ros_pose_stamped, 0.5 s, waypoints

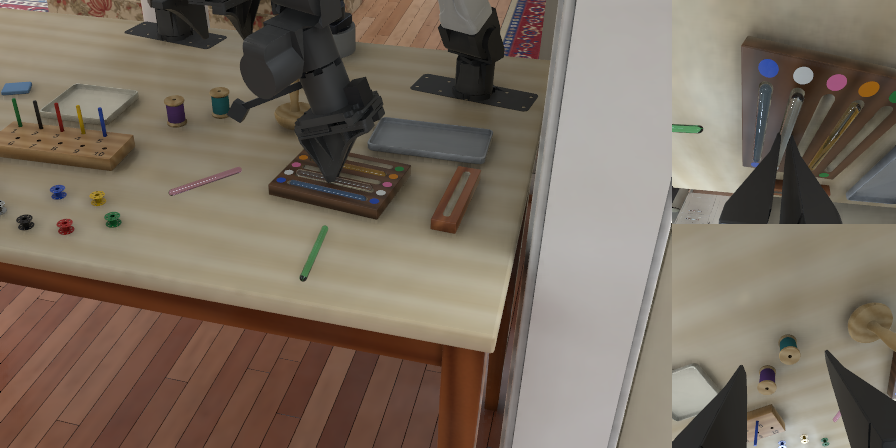R 261 -34 897, 8 5 -100, -4 100 5, 75. L 433 234 810, -2 36 -93, -100 -5 1, 8. Camera 1263 689 1366, -73 -39 -56, -46 89 -2
right_pose: {position: {x: 0.2614, y: -0.0340, z: 0.8965}, orientation: {x: -0.017, y: 0.999, z: 0.026, w: 0.041}}
right_gripper: {position: 0.0750}
left_pose: {position: {x: 0.4332, y: 0.2342, z: 0.8099}, orientation: {x: -0.711, y: 0.678, z: 0.135, w: 0.125}}
left_gripper: {position: 0.0078}

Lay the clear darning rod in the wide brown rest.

right_pose: {position: {x: 0.2612, y: -0.0339, z: 0.8964}, orientation: {x: -0.017, y: 0.999, z: 0.026, w: 0.041}}
left_pose: {position: {x: 0.4313, y: 0.2345, z: 0.8096}, orientation: {x: -0.709, y: 0.681, z: 0.135, w: 0.125}}
left_gripper: {position: 0.0246}
